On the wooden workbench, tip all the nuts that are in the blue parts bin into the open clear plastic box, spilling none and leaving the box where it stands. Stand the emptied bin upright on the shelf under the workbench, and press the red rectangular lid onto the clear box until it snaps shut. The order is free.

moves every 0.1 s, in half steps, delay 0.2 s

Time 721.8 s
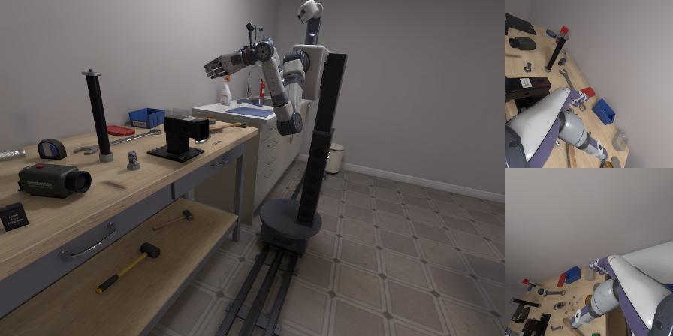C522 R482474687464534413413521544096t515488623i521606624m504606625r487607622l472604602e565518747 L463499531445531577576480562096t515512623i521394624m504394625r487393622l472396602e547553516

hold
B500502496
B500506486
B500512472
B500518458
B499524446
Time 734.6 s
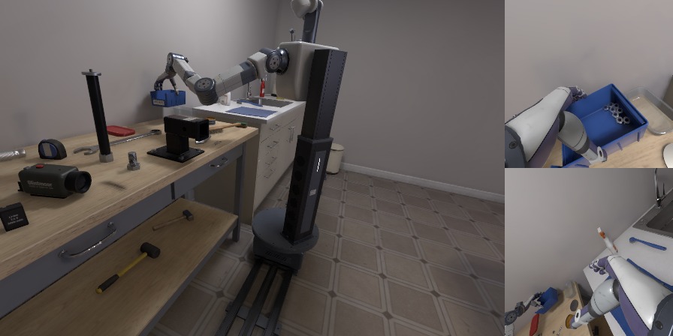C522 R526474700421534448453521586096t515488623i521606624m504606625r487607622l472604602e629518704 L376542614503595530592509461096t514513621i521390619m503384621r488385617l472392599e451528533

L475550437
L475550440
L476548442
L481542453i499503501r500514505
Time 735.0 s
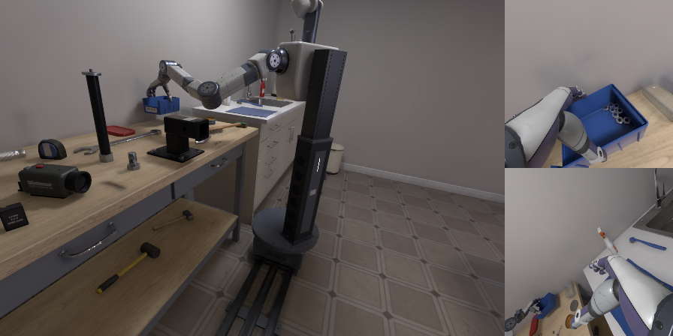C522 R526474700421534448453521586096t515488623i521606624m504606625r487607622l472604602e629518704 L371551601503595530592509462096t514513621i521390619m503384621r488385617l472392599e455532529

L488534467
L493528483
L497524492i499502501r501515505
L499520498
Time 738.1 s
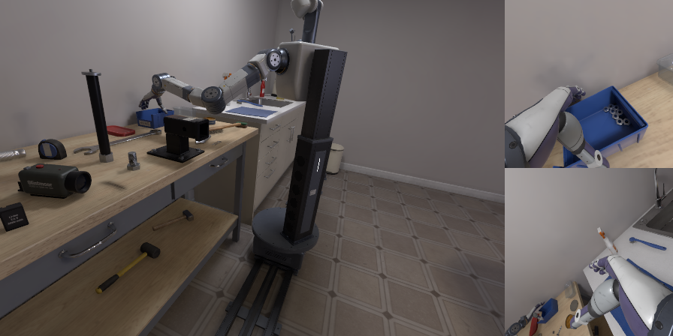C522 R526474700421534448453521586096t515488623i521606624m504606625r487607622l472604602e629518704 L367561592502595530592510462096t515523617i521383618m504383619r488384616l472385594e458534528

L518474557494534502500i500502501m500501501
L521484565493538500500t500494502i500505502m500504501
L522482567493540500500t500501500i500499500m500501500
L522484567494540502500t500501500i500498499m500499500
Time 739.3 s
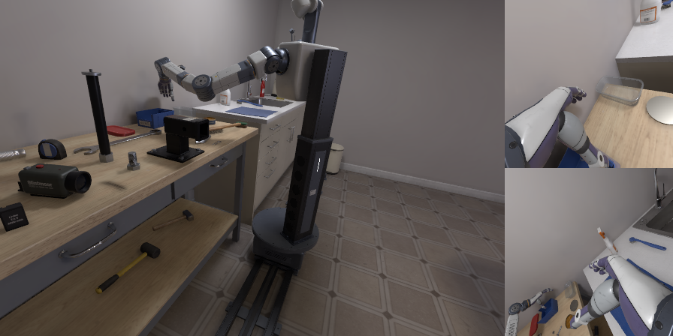C522 R526474700421534448453521586096t515488623i521606624m504606625r487607622l472604602e629518704 L380550627512599511540505409096t515521618i521385619m504385620r488385616l472387596e443524552

L520512556498540511500
L519512554499538513500
L520516552499538513500
L520516552498538511500
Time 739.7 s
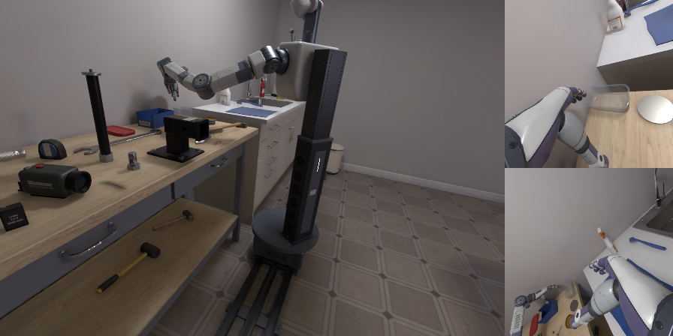C522 R526474700421534448453521586096t515488623i521606624m504606625r487607622l472604602e629518704 L384551638508600506513505401096t515521618i521385619m504385620r488385616l472387596e442524563

L520518552498538511500
L520516552500538512500
L520518549500538512500
L519516547499536513500
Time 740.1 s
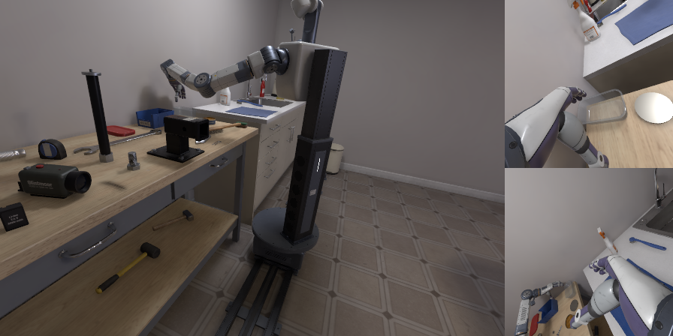C522 R526474700421534448453521586096t515488623i521606624m504606625r487607622l472604602e629518704 L388555648501600503485504401096t515521618i521385619m504385620r488385616l472387596e442523574

L517514544498532511500
L513510534500524507500
L508508523501518504500
hold
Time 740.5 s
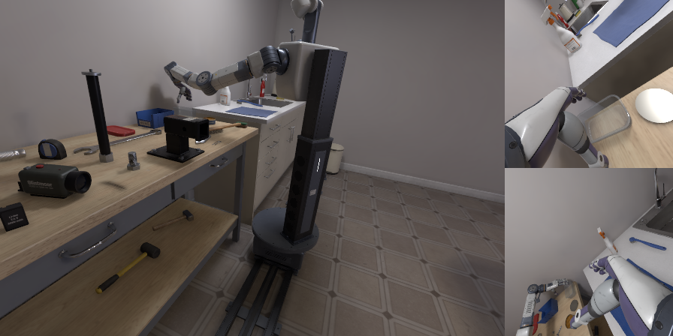C522 R526474700421534448453521586096t515488623i521606624m504606625r487607622l472604602e629518704 L391558658494600504462501408096t515521618i521385619m504385620r488385616l472387596e442521584

hold
hold
hold
L500518500
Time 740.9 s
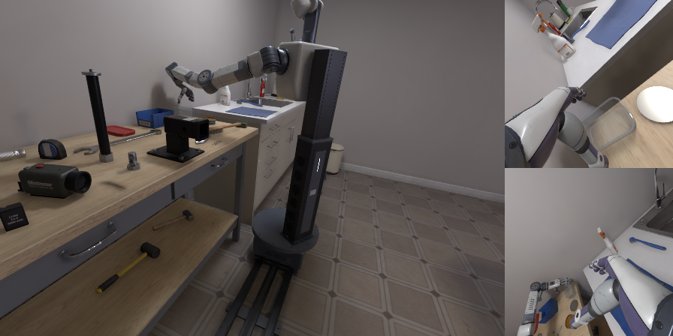C522 R526474700421534448453521586096t515488623i521606624m504606625r487607622l472604602e629518704 L392559660493600504456501410096t515521618i521385619m504385620r488385616l472387596e443520586

L500534500498500501500
L500548500
L497548499
L497544499500498500500
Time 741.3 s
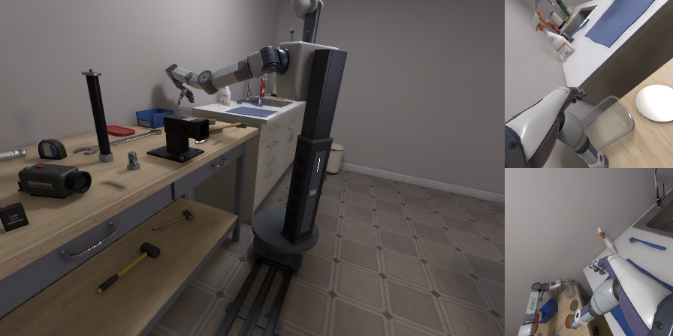C522 R526474700421534448453521586096t515488623i521606624m504606625r487607622l472604602e629518704 L392563660492600504456500410096t515521618i521385619m504385620r488385616l472387596e443522586

L497534499
L500520500
hold
hold
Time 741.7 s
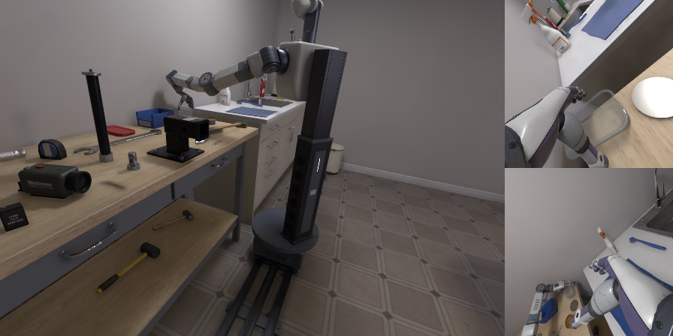C522 R526474700421534448453521586096t515488623i521606624m504606625r487607622l472604602e629518704 L391571660492600504457500410096t515521618i521385619m504385620r488385616l472387596e444523588

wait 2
Lt500496502i500506503m500505503r500504503l500505503
hold
Lt500495503i500505503m500505503r500504503l500504503
Lt500496502i500503502m500505502r500505503l500505504
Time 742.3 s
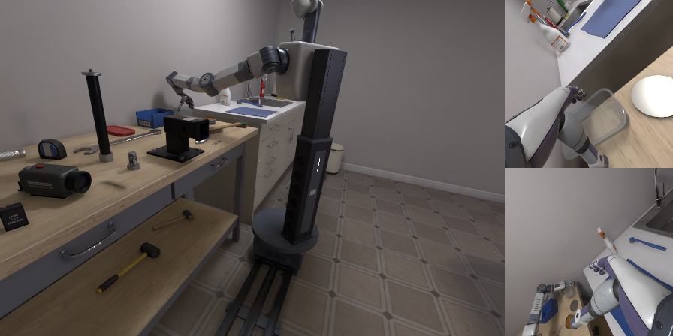C522 R526474700421534448453521586096t515488623i521606624m504606625r487607622l472604602e629518704 L391572660492600504457500410096t515519619i521388620m504387622r488386618l472390598e444523587

Lt500497502i500503502m500505502r500506502
Lt500496502i500505502m500505501r500506502l500505503
Li500505502m500504501r500505501l500504502
Lt500495502m500506501r500506500
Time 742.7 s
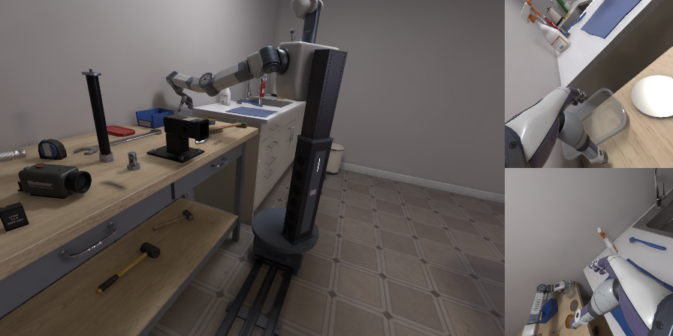C522 R526474700421534448453521586096t515488623i521606624m504606625r487607622l472604602e629518704 L391572660492600504457500410096t515515622i521392623m504394625r488393621l472396602e444523587

Lm500506500l501500500
Lt500496501i500507501r500505500l500498499
Lm500504500r500505500
Lt500494500i500506500m500505500r500506500l500500501
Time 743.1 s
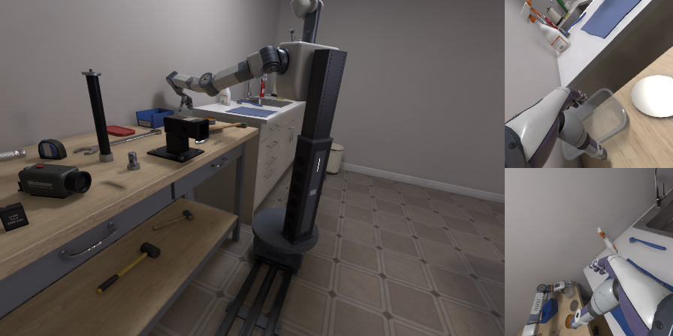C522 R526474700421534448453521586096t515488623i521606624m504606625r487607622l472604602e629518704 L391572660492600504457500410096t515510624i521397625m504400625r488400621l472398604e444523587

Lt500497501i500499500m500505500r500505500l500497498
Lt500499501m500505500r500501500
Lm499500500
Lt500491501i500504500r500501500l500502501
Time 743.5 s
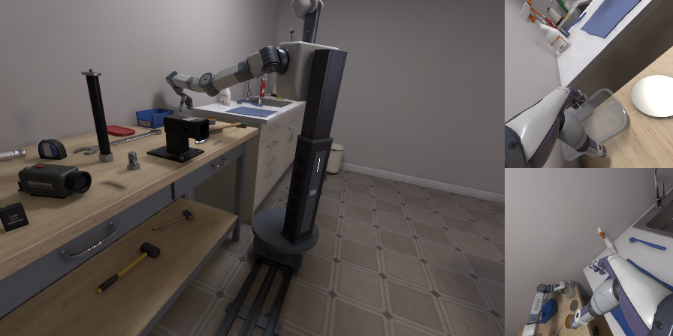C522 R526474700421534448453521586096t515488623i521606624m504606625r487607622l472604602e629518704 L391572660492600504457500410090t515508624i521402625m504405625r488404621l472397603e444523587

Lt500484502i500508501m500501500
Lt500481502i500509501m501504500r500503501l499502501
Lt499485502m501506500r500504501l499502501
Li500509501l499502501
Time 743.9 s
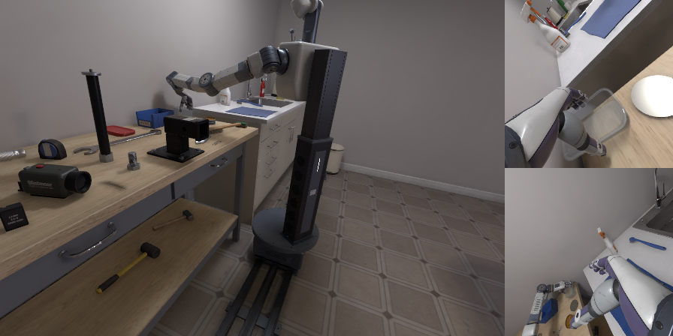C522 R526474700421534448453521586096t515488623i521606624m504606625r487607622l472604602e629518704 L391572660492600504457500410086t516504625i521403625m504405625r488403621l473401605e444523587

Ll500502501
Li500508501m500505500r500503500l500502501
hold
L499500496
L495500482
L489500464500498500500
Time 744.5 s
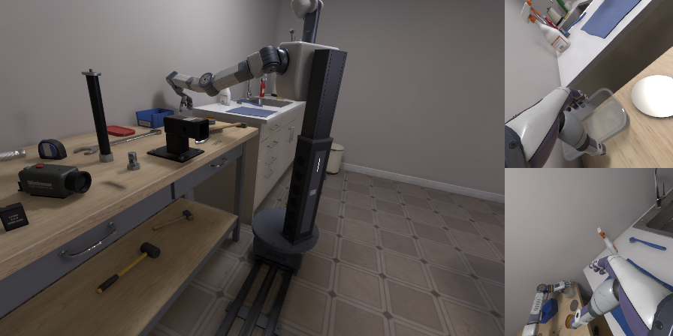C522 R526474700421534448453521586096t515488623i521606624m504606625r487607622l472604602e629518704 L391572660492600504457500410085t515505625i521404625m504406625r487404621l472406608e444523587

L483500452500496500500
L481500446
L481500446500496500500
L482498447
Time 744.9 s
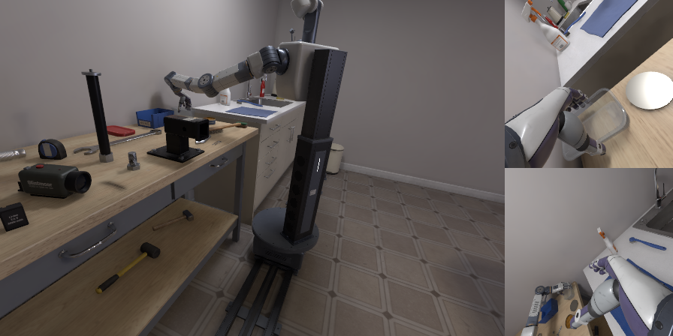C522 R526474700421534448453521586096t515488623i521606624m504606625r487607622l472604602e629518704 L389572652492600503459500409085t515505625i521404625m504406625r487404621l472406608e443525581

L485500452500496500500
L488500463
L492500477
hold
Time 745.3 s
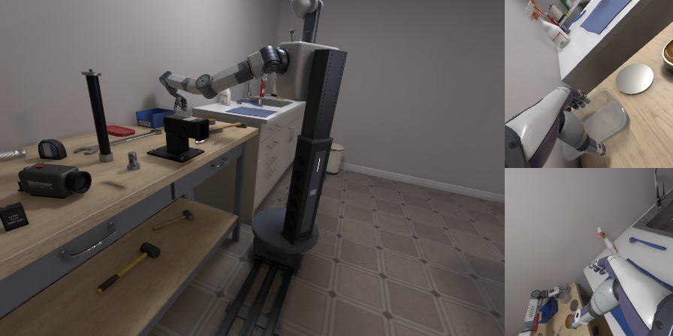C522 R526474700421534448453521586096t515488623i521606624m504606625r487607622l472604602e629518704 L385572642492600503461500408085t515505625i521404625m504406625r487404621l472406608e443526573

hold
hold
Lt500493501i500503501m500502500r500502500
Lt501500500i500501500m500501500r500500501
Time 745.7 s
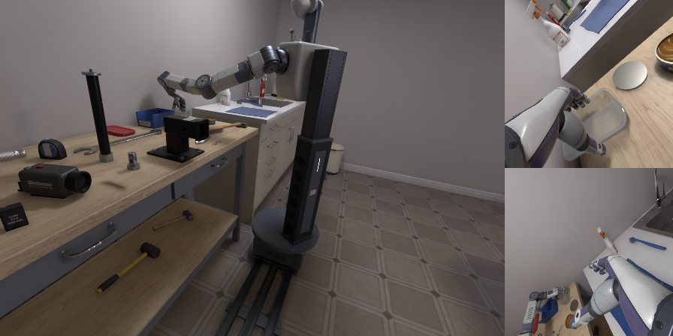C522 R526474700421534448453521586096t515488623i521606624m504606625r487607622l472604602e629518704 L385572640492600503461500408085t515505625i521404625m504406625r487404621l472406608e443525573

Lt500502500i500498500m500498500r500498500l500498499
Lt500504500i500496500m500496500r500495500l500496498
Lt499507498i500489498m500486499r500488499l500488494
Lt499514494i500487496m500483497r500487497l499485491
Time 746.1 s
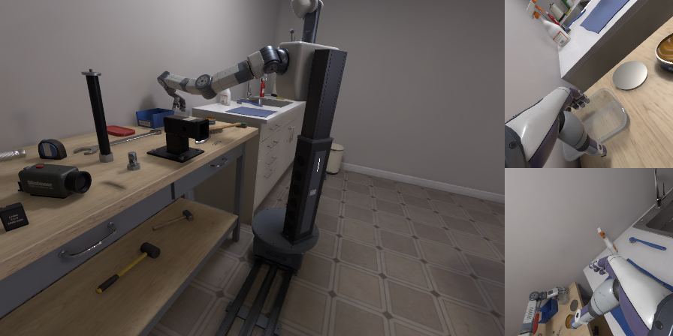C522 R526474700421534448453521586096t515488623i521606624m504606625r487607622l472604602e629518704 L385572640492600503461500408091t515509624i521401625m504404625r487402622l473406607e443525573

Lt500512494i500491496m500488497
Lt500504498
Lt501498501i500495498
Lr500499500
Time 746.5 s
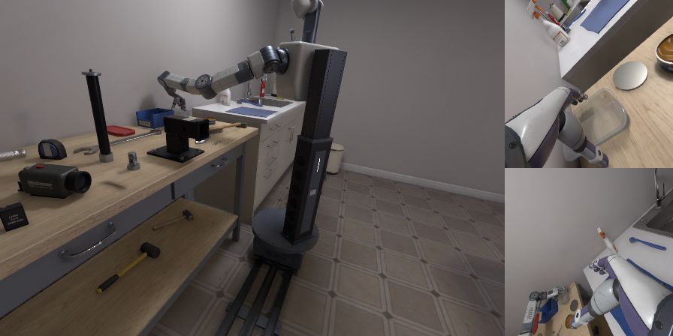C522 R526474700421534448453521586096t515488623i521606624m504606625r487607622l472604602e629518704 L385572640492600503461500408096t515521619i521392623m504388623r487389619l472394601e443525573

hold
Lt499500500i500500499
hold
Li500502500
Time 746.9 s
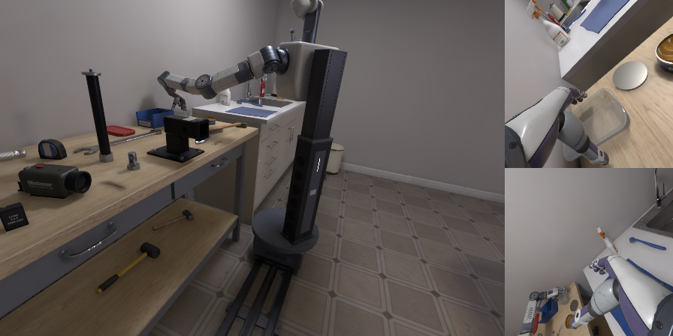C522 R526474700421534448453521586096t515488623i521606624m504606625r487607622l472604602e629518704 L385572640492600503461500408096t516517621i521388621m504388623r487388619l472394601e443525573

hold
hold
L500478500t500504497i500495497m500495497r500495497l499492494
L499458498500498500500t500510494i500488492m500489492r500493495l499487489
L501446497501492502500t505511493r500493495
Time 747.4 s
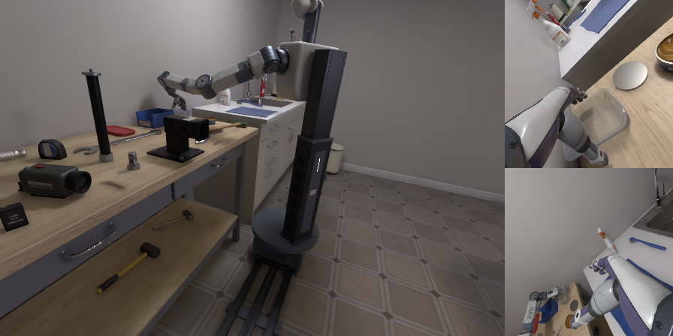C522 R526474700421534448453521586096t515488623i521606624m504606625r487607622l472604602e629518704 L385571640492600503461500408096t515518621i521389621m504388622r487388619l472394601e442525573

L501454494502484503500t500507495i500493495r500493495
L500470493503474505500l499496497
L497484492504466507500l499497497e507512445
L500494493506464506500
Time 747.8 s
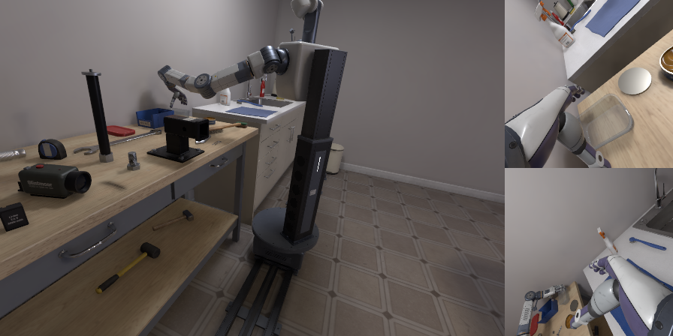C522 R527474700421534448453521586096t515488623i521606624m504606625r487607622l472604602e629518704 L385562640490599504468500405096t517528614i521378614m504378615r487379613l472384593e442525567

L500494493506462506500
L500494493506462506500
L499494491504462507500
L498494487504462507500
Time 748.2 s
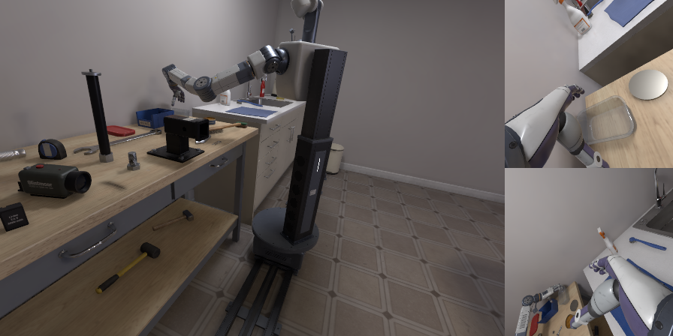C522 R526474700421534448453521586096t515488623i521606624m504606625r487607622l472604602e629518704 L384560638485599504494503400096t515528614i521378613m504377615r487377611l471381590e444528556

L495494484503460505500
L493494478505460504500
L490494473504460502500
L488494467503462501500
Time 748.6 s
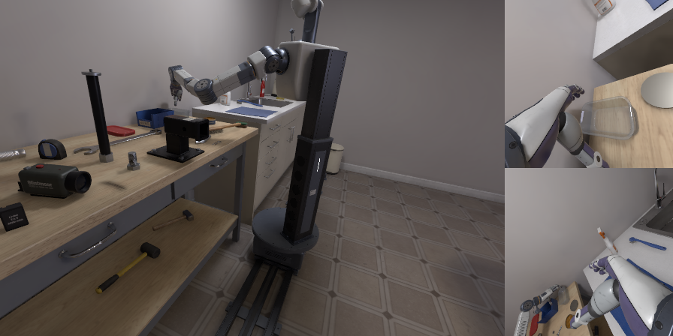C522 R526474700421534448453521586096t515488623i521606624m504606625r487607622l472604602e629518704 L383559635480598502521506402096t515528614i521378613m504377615r487377611l471381590e446529548

L486492464502462499500
L483494459501460497500
L481492453502460496500
L478494448501460494500
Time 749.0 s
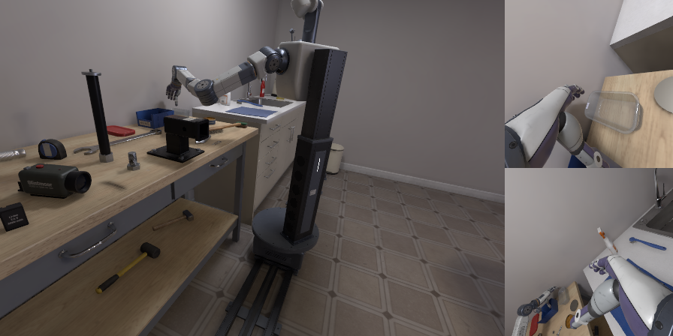C522 R526474700421534448453521586096t515488623i521606624m504606625r487607622l472604602e629518704 L381557628480598498547508412096t515528614i521378613m504377615r487377611l471381590e448529543

L477492443501462494500
L475492440500462493500
L474492438500462493500
L472492439502462492500
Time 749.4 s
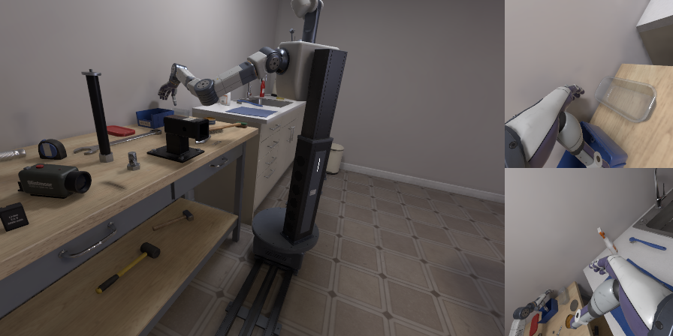C522 R526474700421534448453521586096t515488623i521606624m504606625r487607622l472604602e629518704 L376556617485599495570507429096t515528614i521378613m504377615r487377611l471381590e449528538

L474494438502462492500
L476494442500464493500
L478494448500468493500
L483494459499476496500
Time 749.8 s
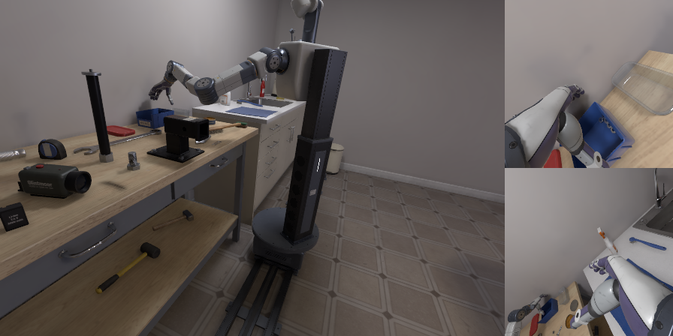C522 R526474700421534448453521586096t515488623i521606624m504606625r487607622l472604602e629518704 L371554605492599493586503450096t515528614i521378613m504377615r487377611l471381590e449526536

L490496473501484497500
L494498487499490498500
hold
hold
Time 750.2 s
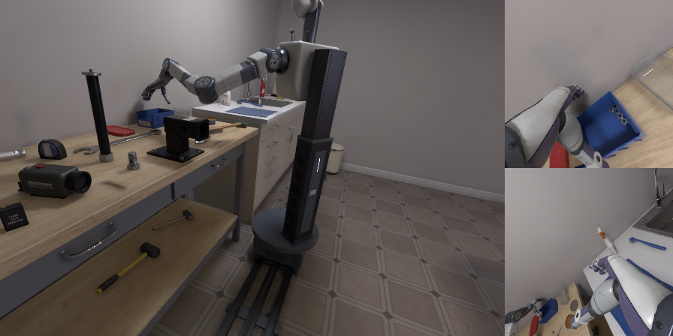C522 R526474700421534448453521586096t515488623i521606624m504606625r487607622l472604602e629518704 L368553597497600492593501464096t515528614i521378613m504377615r487377611l471381590e449526535

hold
L500514500
L501530502
L501542502
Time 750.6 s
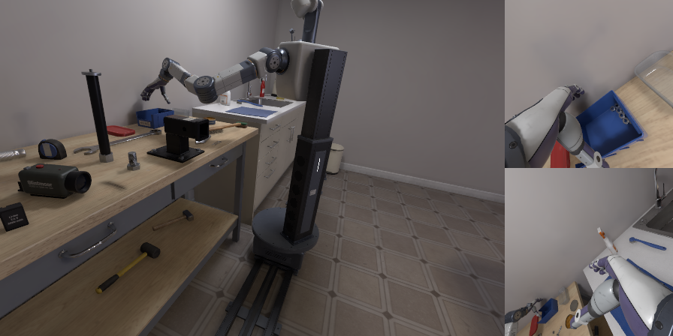C522 R526474700421534448453521586096t515488623i521606624m504606625r487607622l472604602e629518704 L368554597497600492594500465096t515528614i521378613m504377615r487377611l471381590e449526535

L499544503
L499544503
L501544502
L501538502
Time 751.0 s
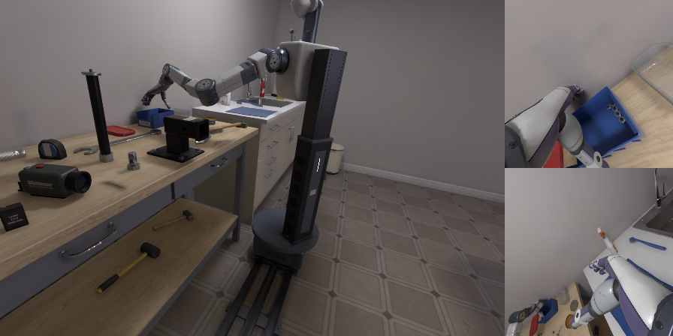C522 R526474700421534448453521586096t515488623i521606624m504606625r487607622l472604602e629518704 L368563598497600492594500465096t515528614i521378613m504377615r487377611l471381590e450529536

L501530502
L500518500
hold
hold
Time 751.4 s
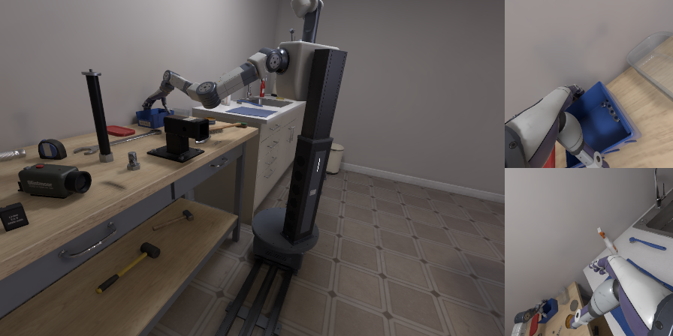C522 R526474700421534448453521586096t515488623i521606624m504606625r487607622l472604602e629518704 L368569598497600492594500465096t515528614i521378613m504377615r487377611l471381590e452532536

hold
Lt500495503i500505504m500505504r500506504l501503503
hold
Li500506504l501503503
Lt500502499i500507504m500505504r500505503l500504504
Lt500503498i500501501m500505503r500505503l500504504
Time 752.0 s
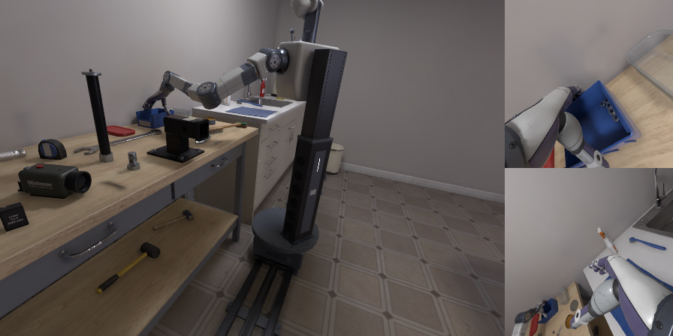C522 R526474700421534448453521586096t515488623i521606624m504606625r487607622l472604602e629518704 L368569598497600492594500465096t515525615i521382617m504382618r487382615l472384593e452532536

Lm500505503r500504503l500505504
Lm500506503r500504503l500505504
Lm500505503r500504503l500509506
Li500501500m500505503r500505503l500508505
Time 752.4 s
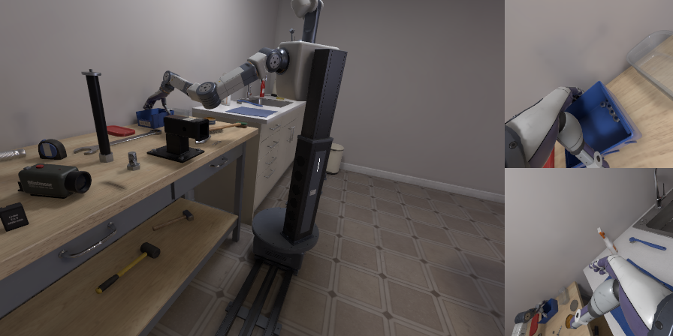C522 R526474700421534448453521586096t515488623i521606624m504606625r487607622l472604602e629518704 L368569598497600492594500465096t515528614i521383618m504387622r487387618l472390598e452532536

Lt500490505i500509504m500503500l500502501
Lt501478509i500515505m500506500r500505501
Lt502468511i500519506m500509500r500506501
Lt501471509m500510501r500507502
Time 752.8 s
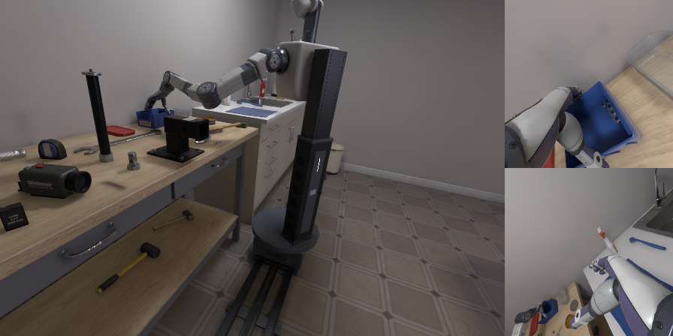C522 R526474700421534448453521586096t515488623i521606624m504606625r487607622l472604602e629518704 L368569598497600492594500465096t515526615i521386619m504390624r487390621l472397603e452532536

Lt501470507i500519506m500513502l500501501
Lt499471506r501508502
Lt498472506m500514502r501509502
Lt497474505i499521506m500515502
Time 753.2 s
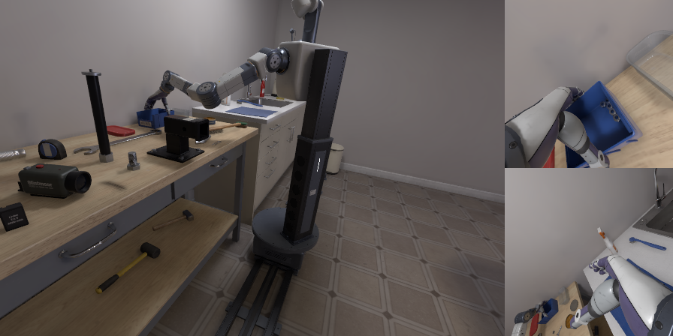C522 R527474700421534448453521586096t515488623i521606624m504606625r487607622l472604602e629518704 L368569598498600492594499465096t517520619i521387620m504390623r487390620l472395602e452531536

L498500501
L497486502
L495468503501498504500t496475505
L497446502
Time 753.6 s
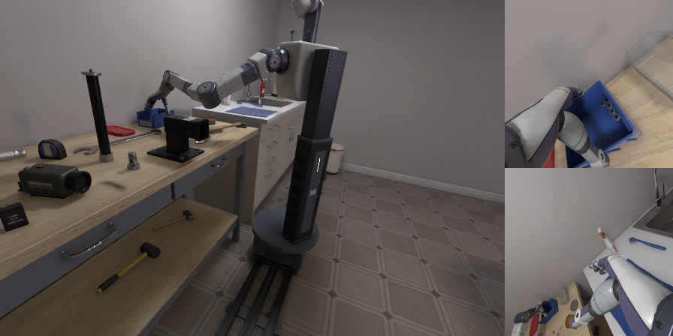C522 R526474700421534448453521586096t515488623i521606624m504606625r487607622l472604602e629518704 L368568598498600492594499465096t518519620i521387619m504389623r487390620l472396602e451531536

L501432502t494477504m501516502
L503416501t493477504i500522506
L501412502
L500426500
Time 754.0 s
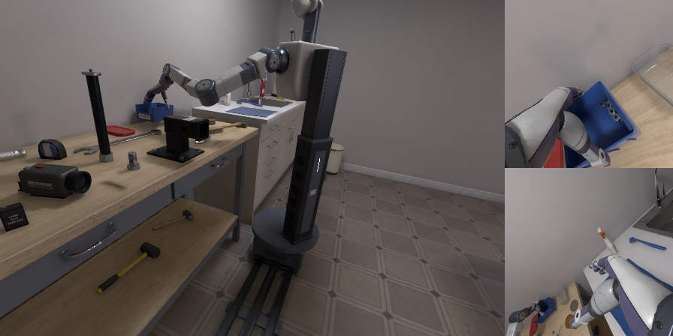C522 R526474700421534448453521586096t515488623i521606624m504606625r487607622l472604602e629518704 L368556598496600492594501466096t518519620i521387619m503389623r487389620l472396602e449527536

L500448500t492478504m502517502r501511503
L500474500
L500488500
Lt492479504
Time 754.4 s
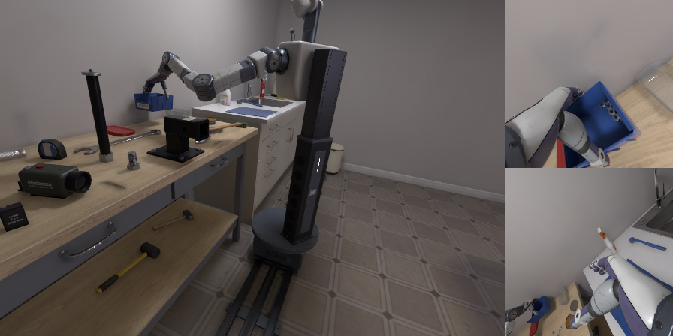C522 R526474700421534448453521586096t515488623i521606624m504606625r487607622l472604602e629518704 L368545598496600492594501466096t516520620i521387619m504389623r487389620l472396602e447523536

hold
L500498500t492480504
L504496509502502499500
L513492527503506498500
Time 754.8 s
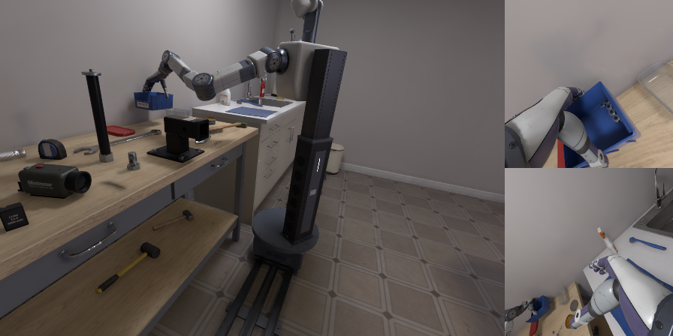C522 R526474700421534448453521586096t515488623i521606624m504606625r487607622l472604602e629518704 L368545598496600492594501466096t514520619i521388620m504390623r487389620l472396602e446522536

L524486551507508496500t495480504m501517502r501512503
L533482572510512493500
L537478586513514494500t497480504i499520506
L542476592514516493500
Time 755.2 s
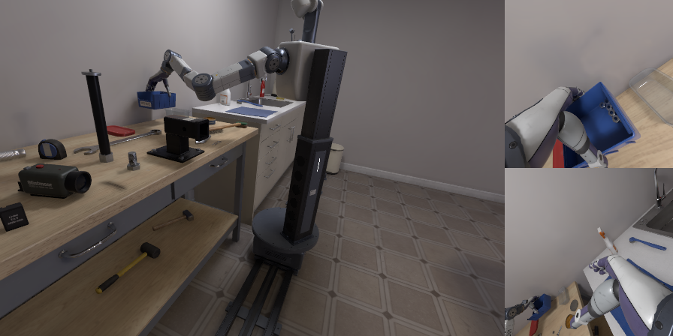C522 R526474700421534448453521586096t515488623i521606624m504606625r487607622l472604602e629518704 L372542607499600496592499460096t513521619i521388620m504390624r488390620l472396602e445523541

L544476596513516491500
L546480596515514490500
L548484598517514489500t496480504i499522506m501518502r501512503
L549486597517514489500
